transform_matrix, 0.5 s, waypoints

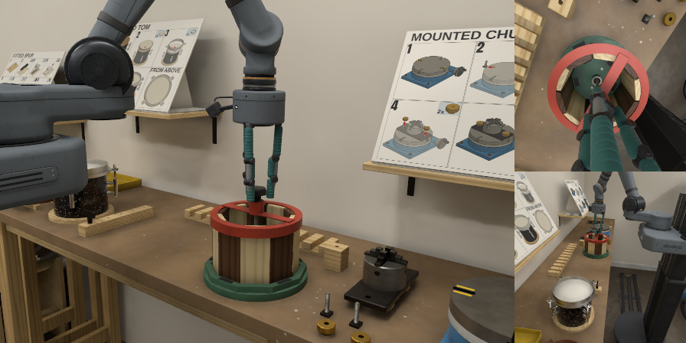R 437 -201 183, 0 1 -100, -34 -94 -1, 38. Base. Camera -251 -704 414, 79 58 -22, 59 -81 1
matrix: 0.939 -0.343 -0.001 0.437 -0.343 -0.939 0.011 -0.201 -0.004 -0.010 -1.000 0.183; gripper: 0.038
base: 0.000 0.000 0.000

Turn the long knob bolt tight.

matrix: 0.035 -0.999 -0.002 0.438 -0.999 -0.035 0.007 -0.199 -0.007 0.001 -1.000 0.183; gripper: 0.028
